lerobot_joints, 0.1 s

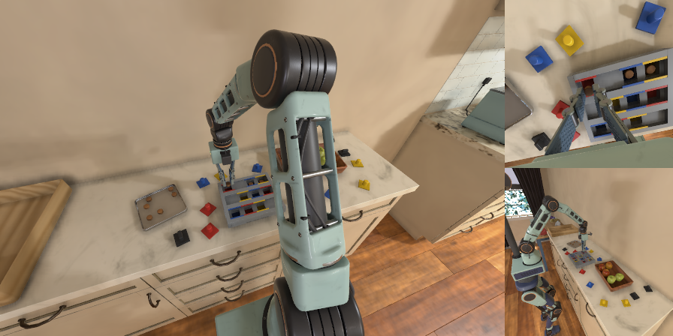R joints 9 32 19 99 -13 50 15, 532 47 79, 0 0 -100, 0 -100 0, 19. Torso joints 395. Base. Camera -1 110 636, 70 -22 -68, -30 -95 0
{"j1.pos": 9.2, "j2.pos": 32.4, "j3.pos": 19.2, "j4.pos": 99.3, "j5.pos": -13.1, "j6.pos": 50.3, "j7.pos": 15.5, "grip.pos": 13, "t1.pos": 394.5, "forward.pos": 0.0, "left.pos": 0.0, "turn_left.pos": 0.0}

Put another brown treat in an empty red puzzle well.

{"j1.pos": 9.0, "j2.pos": 32.8, "j3.pos": 19.0, "j4.pos": 99.4, "j5.pos": -13.2, "j6.pos": 49.9, "j7.pos": 15.7, "grip.pos": 8, "t1.pos": 394.5, "forward.pos": -0.1, "left.pos": -0.2, "turn_left.pos": 0.0}
